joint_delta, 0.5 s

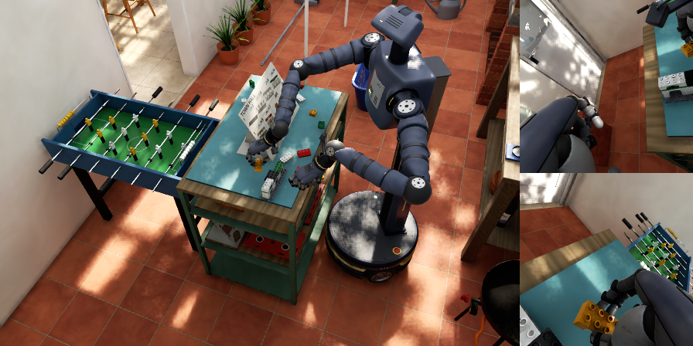R joints 80 3 -103 68 47 -70 91, 637 41 997, 1 1 -100, 98 -19 0, 26, tips 15 25 124, 23 65 126, 6 65 126, -9 40 59, -21 39 54. L joints 67 77 -71 128 54 -68 56, 477 300 1114, 0 0 -100, -100 0 0, 35, tips 15 -12 111, 15 -81 112, 6 -43 74, -10 -40 66, -21 -39 59. Torso joints 839. Base. Camera 702 1341 2437, -3 -65 -76, -99 13 -7

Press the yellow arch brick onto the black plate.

R402409595483404279666485t503533488i498483494m499484494r499502498l500501499 L500499500500499499501501t500500500i500500500m500500499r500500499l500500500 B500500500
